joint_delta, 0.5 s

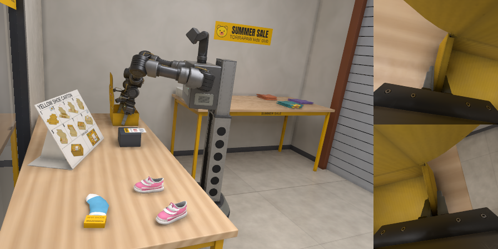R joints 102 28 -122 103 -54 -11 -28, 578 -210 37, 31 5 -95, 18 -98 0, 8. L joints 100 -2 -119 96 -65 -8 18, 530 35 23, 28 6 -96, 19 -98 0, 9. Torso joints 653. Base. Camera 419 1877 550, -16 -95 -27, -99 14 9

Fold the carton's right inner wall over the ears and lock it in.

R467495494470522489476499 L488493486490506475499499 T498 B500500500
